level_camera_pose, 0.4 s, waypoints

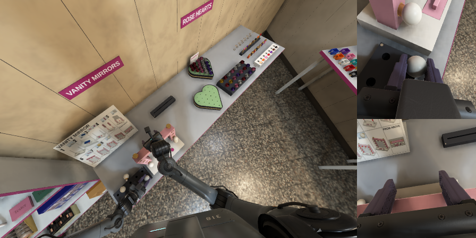R -173 710 167, -44 78 44, 71 0 70, 80. L -227 945 -74, 39 64 67, 87 0 -50, 35. Base. Head -10 68. Camera 989, 0 93 37, 100 0 0
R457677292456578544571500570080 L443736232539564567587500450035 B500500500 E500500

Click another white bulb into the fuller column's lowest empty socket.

R458679291457579544571500570080 L447723233536561571583514446000 E501500
